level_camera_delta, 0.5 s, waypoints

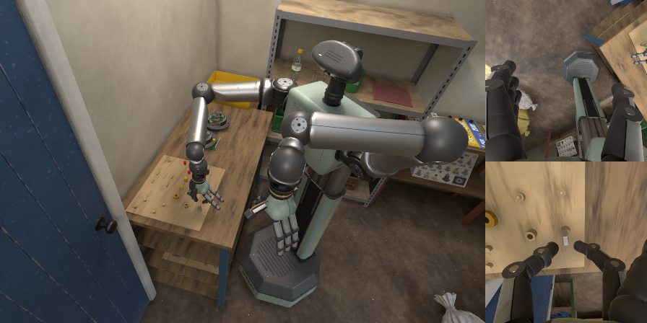R -120 1048 795, 0 100 0, 97 0 -26, 20, tips 0 -20 145, 23 102 129, 0 18 147, -23 101 131. L 125 626 403, 0 100 0, -52 0 86, 126, tips 0 76 145, 23 -74 147, 0 -74 147, -23 -74 147. Base. Camera 1135, 6 70 71, 100 -8 0

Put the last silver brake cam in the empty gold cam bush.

R499528499499500500499t500499500i500501499m500500500r500503497 L500500500500500500500 B500500500
